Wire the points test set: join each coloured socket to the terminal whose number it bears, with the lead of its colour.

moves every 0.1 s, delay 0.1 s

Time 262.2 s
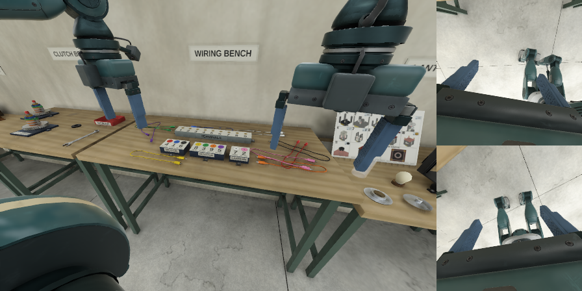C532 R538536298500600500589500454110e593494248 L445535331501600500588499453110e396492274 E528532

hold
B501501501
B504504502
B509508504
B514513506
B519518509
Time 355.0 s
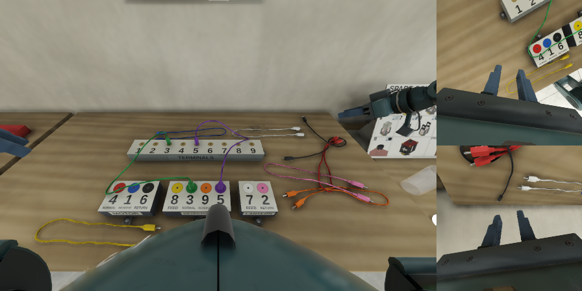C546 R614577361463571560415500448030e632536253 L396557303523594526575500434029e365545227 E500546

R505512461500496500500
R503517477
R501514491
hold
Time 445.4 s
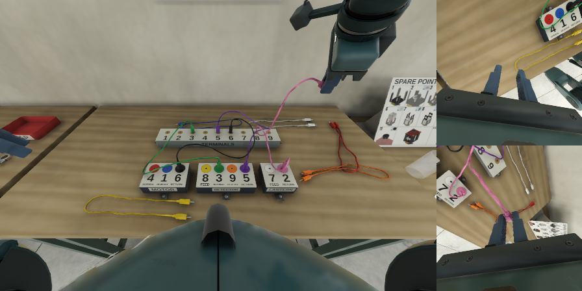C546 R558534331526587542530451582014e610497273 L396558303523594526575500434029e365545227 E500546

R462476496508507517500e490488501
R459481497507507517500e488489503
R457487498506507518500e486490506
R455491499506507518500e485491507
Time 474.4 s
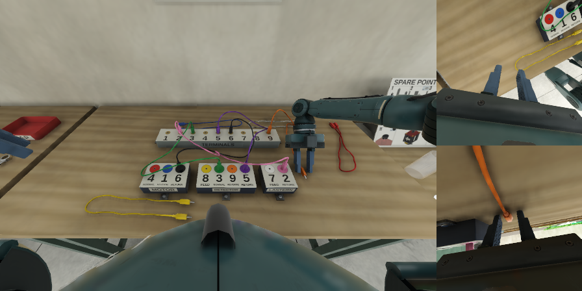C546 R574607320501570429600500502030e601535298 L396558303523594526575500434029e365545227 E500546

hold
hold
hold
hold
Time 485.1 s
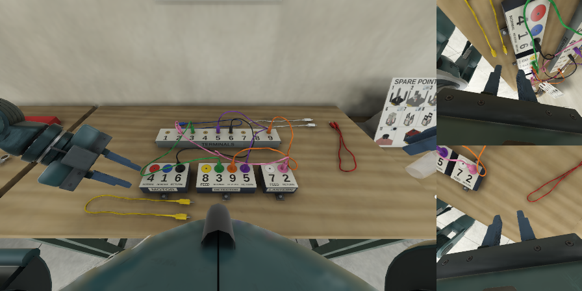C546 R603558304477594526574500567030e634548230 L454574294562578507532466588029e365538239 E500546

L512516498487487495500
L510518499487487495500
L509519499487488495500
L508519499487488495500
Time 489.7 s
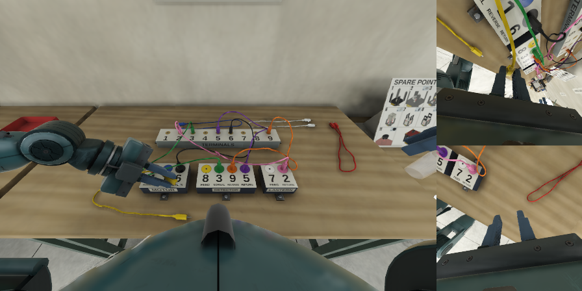C546 R602558304478594525574500567030e634548230 L471580297570571510549442565013e368536255 E500546

L501486506515513502500
L502486507515513503500
L503487507514513503500
L504487508514513503500
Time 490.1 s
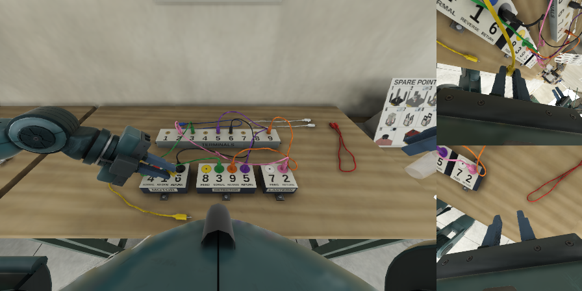C546 R602558304478594525574500567030e634548230 L472574300569571512562433541013e368534257 E500546

L504488508514513502500
L505489509515513503500e504493509
L506490510515513503500e506491511
L507491511514514503500
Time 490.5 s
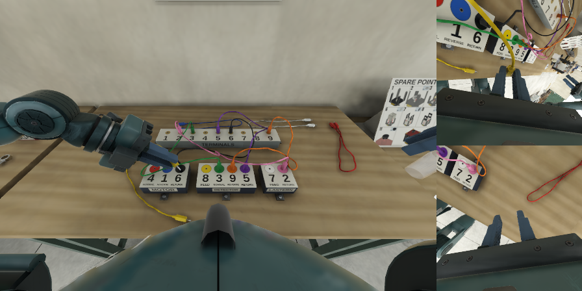C546 R603558304478594525574500567030e634548230 L474569304569571515570430513013e370531261 E500546

L508493511514514503500
L508494511514513503500
L509496511515513503500
L509497512515513503500
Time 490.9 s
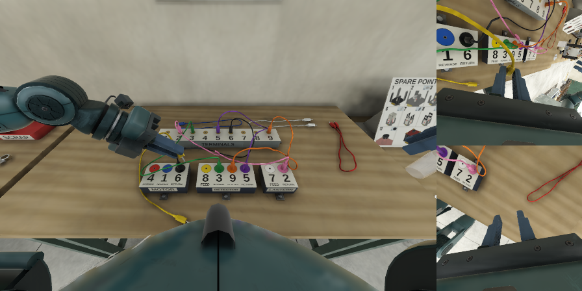C546 R603557304478594525574500567030e634548230 L478566308568571516573434484013e373529266 E500546

L510500511514513504500
L510501511514513504500
L510502511514513504500
L509504512514513504500
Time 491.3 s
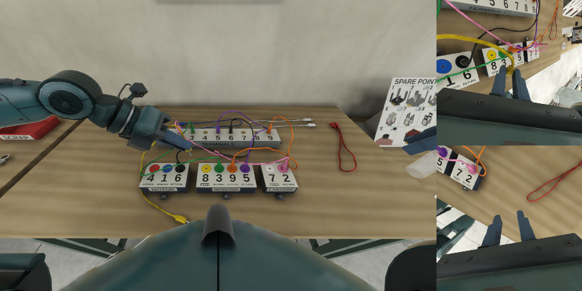C546 R602557304478594525574500567030e634548230 L482566313568571518571444457013e376529273 E500546

L509506511514513504500
L509507510515513504500
L508508509515513504500
L508510508514513504500
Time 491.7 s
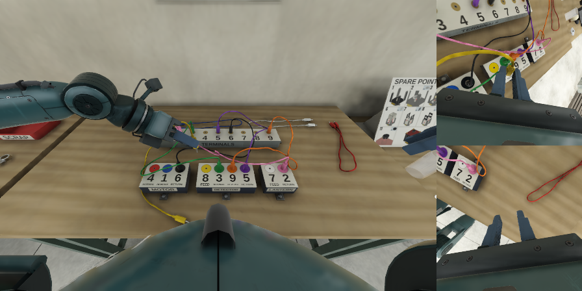C546 R602557304478594525574500567030e634548230 L485569317567571521563460434013e379529278 E500546

L507512508514513504500e507500509
L506512507514513504500
L505513506514513505500
L505514505514513505500
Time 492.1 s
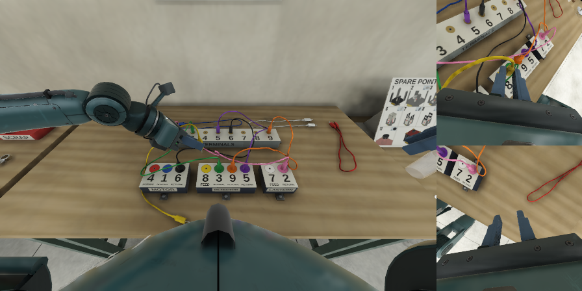C546 R603558304478594525574500567030e634548230 L488574320567571522551479416013e382530281 E500546

L504514504514513505500
L503515503513513505500
L502517502510509504500
L501516502506505502500
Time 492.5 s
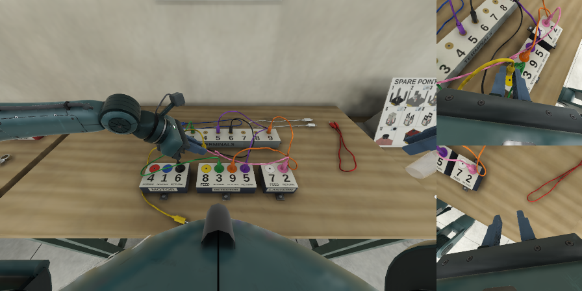C546 R602558304478594525574500567030e634548230 L490581322566571524536498407013e383533283 E500546

L500510500
L500504500501501500500
hold
hold
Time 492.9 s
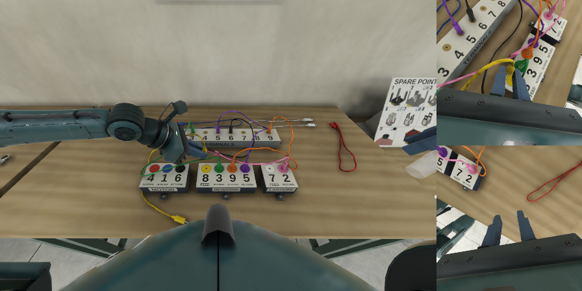C546 R603558304478594525574500567030e634548230 L490584322566571525534501406013e383534284 E500546

hold
hold
hold
hold
L500510500
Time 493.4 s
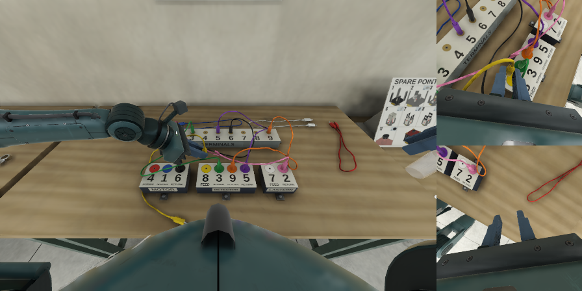C546 R603558304478594525574500567030e634548230 L490584322566571525534501406013e383534284 E500546

L500518499
L501517497
L501510495
L501503493
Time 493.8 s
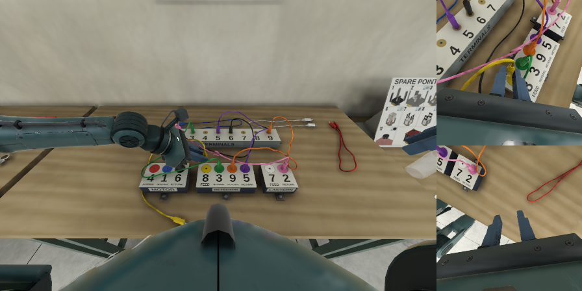C546 R603558304478594525574500567030e634548230 L490589321567571525534501406013e383537284 E500546

L501500492
L501499492
L501500494
L501500496
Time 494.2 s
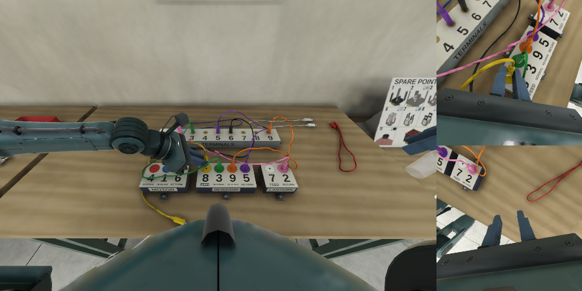C546 R602558304478594525574500567030e634548230 L490589318567571525534501406013e383538284 E500546

hold
hold
hold
L500502500
L500504501
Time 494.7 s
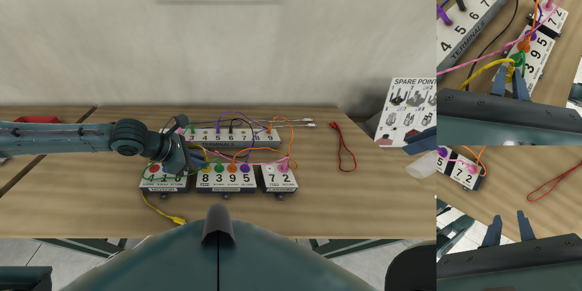C546 R602558304478594525574500567030e634548230 L491589317567571524534500406013e383538284 E500546

L500505500
L500506500
L500508500e502500502
L500510500
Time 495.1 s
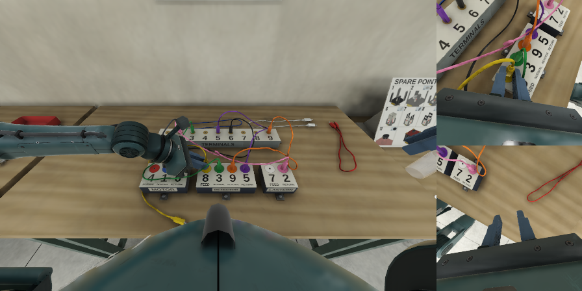C546 R602558304478594525574500567030e634548230 L491591317566571524534500406013e383539284 E500546

hold
L500505500
hold
hold
L500508500
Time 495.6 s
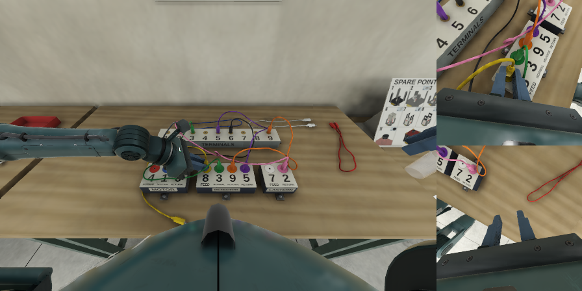C546 R602558304478594525574500567030e634548230 L491593317567570525534501406013e383539284 E500546

L500511500
L500514500
L500516500
hold
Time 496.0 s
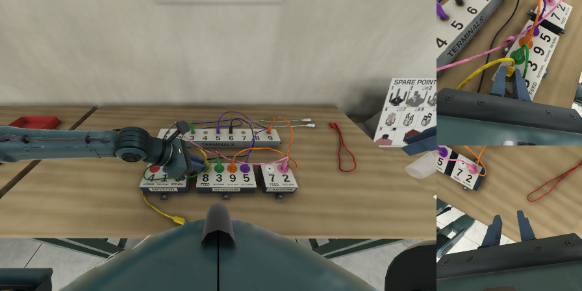C546 R603558304478594526574499567030e634548230 L491595318567569525534501406013e383540284 E500546

hold
hold
L500506500
L500500500
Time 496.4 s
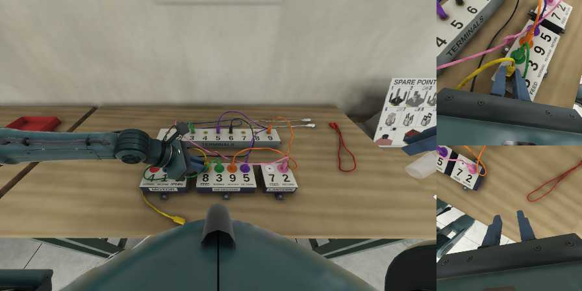C546 R603558304478594526574499567030e634548230 L491595318568569525534501406013e383540284 E500546

L501499500
hold
hold
hold
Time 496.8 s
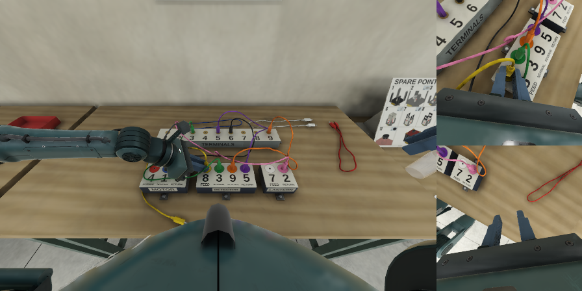C546 R603558304478594525574500567030e634548230 L491594317567571524534500406013e384540284 E500546

L500499500500500500516
hold
hold
L500500500
L499499500
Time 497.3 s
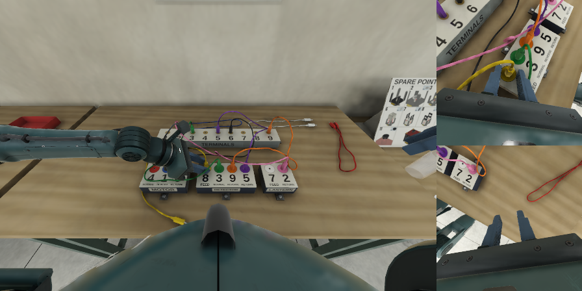C546 R602558304478594525574500567030e634548230 L491594317567570524534500406029e383540284 E500546

L495495498
L489489496
L483483494
L480478493499500500500
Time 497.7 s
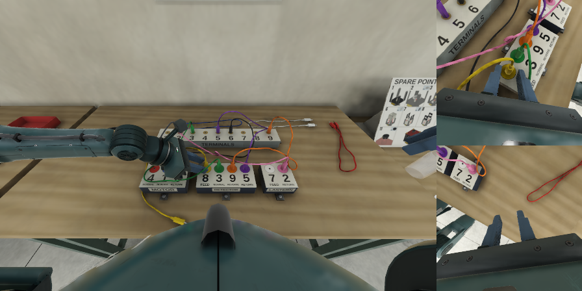C546 R602558304478594525574500567030e634548230 L488591316567570525534500406029e380537280 E500546

L482476492495497499500
L485476493491493498500
L490481494487491496500
L492486495485490496500
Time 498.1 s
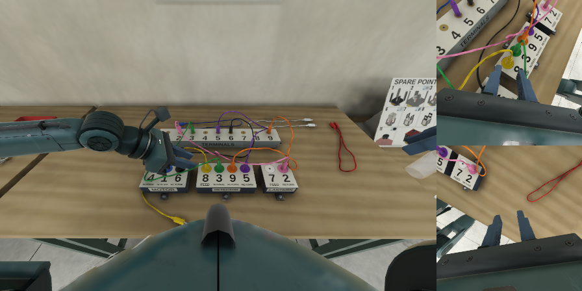C546 R602558304478594525574500567030e634548230 L481581313566571523540492409029e375534272 E500546

L493488496485489496500
L493488495485488496500
L493489494485488497500
L493490494485489497500
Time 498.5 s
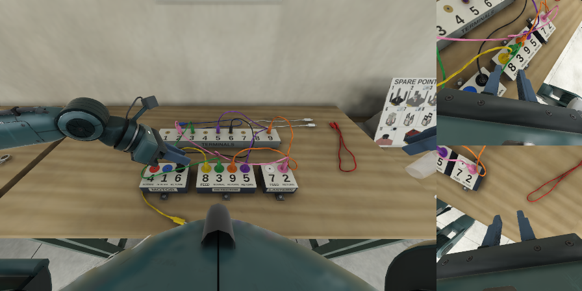C546 R603558304478594525574500567030e634548230 L477576311567572518553470421029e373533268 E500546

L493490494485489497500e497494492
L493490493485489497500
L493490492485488497500
L493490492484488498500
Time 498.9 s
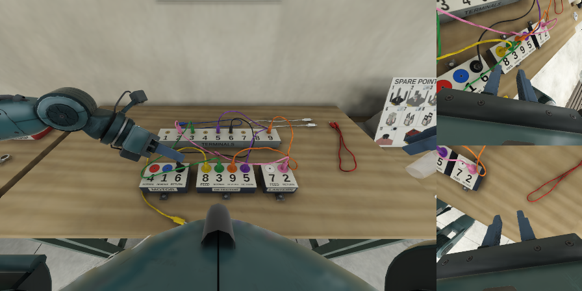C546 R602557304478594525574500567030e634548230 L475572309568572513562454436029e372531265 E500546

L492491491484489498500
L492493491485489498500
L492494490485489499500
L493494489485489499500
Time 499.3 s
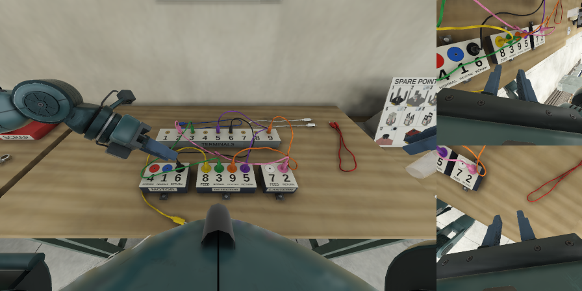C546 R603557304478594525574500567030e634548230 L471568305568573508570438463029e370531260 E500546

L493495489484488499500
L492496489484488499500
L492498489485489499500
L492499488485489500500
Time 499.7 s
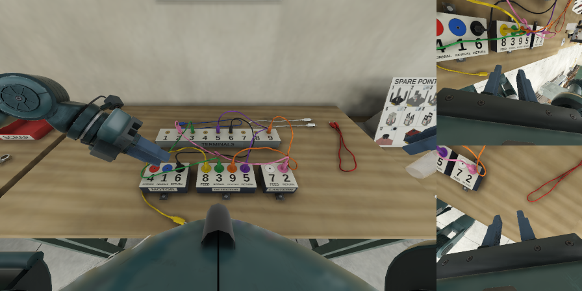C546 R602557304478594525574500567030e634548230 L468566300569573502573432490029e368532256 E500546

L493501488485489500500
L493503488485489500500
L494506488484488501500
L494507489484488501500
